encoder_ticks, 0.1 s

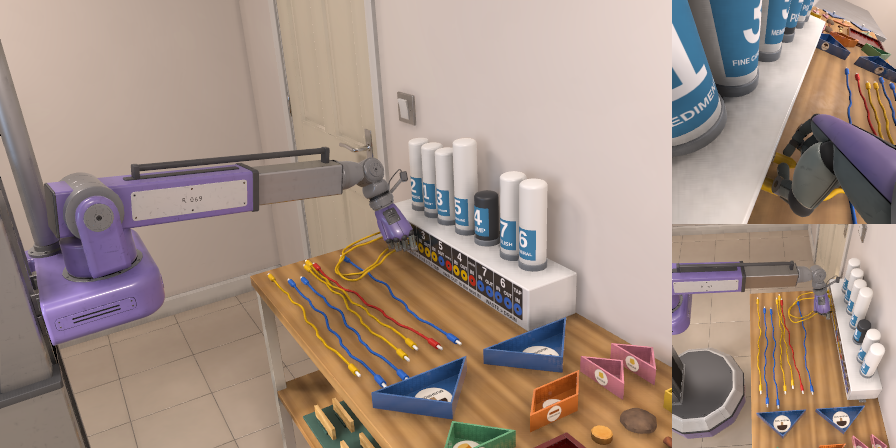R joints -7 81 211 -25 -73 115, 793 17 33, 30 23 -92, -9 -96 -27, 0, tips 16 36 105, 19 60 104, 7 33 70, -8 29 65, -17 31 57. Torso joints 707. Base. Camera -2 -1341 767, 37 85 -38, 89 -44 -11
1973,2966,211,1760,1213,3361,0,16,36,105,19,60,104,7,33,70,-8,29,65,-17,31,57,707,0,0,2048

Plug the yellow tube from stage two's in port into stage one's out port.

1972,2966,213,1761,1212,3359,0,17,34,105,19,58,103,7,32,70,-8,29,63,-16,31,57,707,0,0,2048
